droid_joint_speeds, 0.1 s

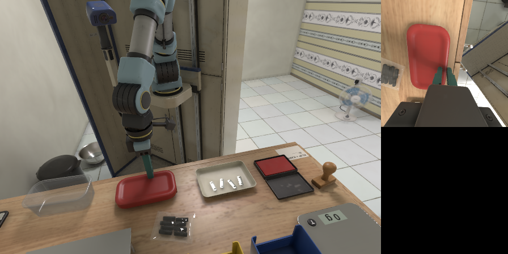R joints 40 29 -25 116 19 39 58, 399 -532 37, 0 0 -100, -71 71 0, 11. Torso joints 583. Camera 753 -807 474, -48 68 -55, 84 54 -6

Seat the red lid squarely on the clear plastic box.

[-0.08, -0.24, -0.16, -0.15, -0.18, 0.38, 0.15, 1.00, 0.000]
